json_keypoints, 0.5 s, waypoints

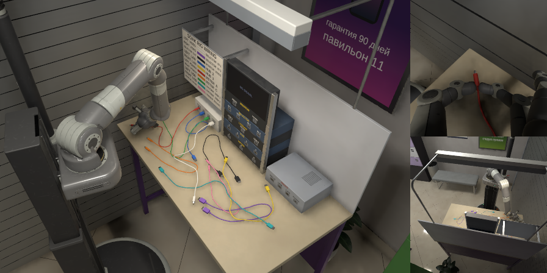R 310 545 10, -43 58 -70, 71 69 14, 3, tips 0 -17 158, 30 115 164, 0 10 160, -30 119 162. Camera 146 -994 1338, 25 68 -69, 94 -35 0
{"arm": {"points": [361.2, 475.9, 93.3, 301.8, 537.3, 8.2, 318.3, 553.5, 11.6], "thumb": [0.0, -16.8, 157.8], "index": [30.3, 115.4, 163.9], "middle": [0.0, 10.0, 159.8], "ring": [-30.3, 118.8, 162.2]}}

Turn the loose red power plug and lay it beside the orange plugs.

{"arm": {"points": [361.9, 476.0, 93.9, 303.2, 538.3, 9.1, 317.3, 552.1, 11.9], "thumb": [0.0, -10.4, 155.1], "index": [30.3, 102.5, 172.5], "middle": [0.0, 1.1, 155.3], "ring": [-30.3, 111.6, 168.1]}}
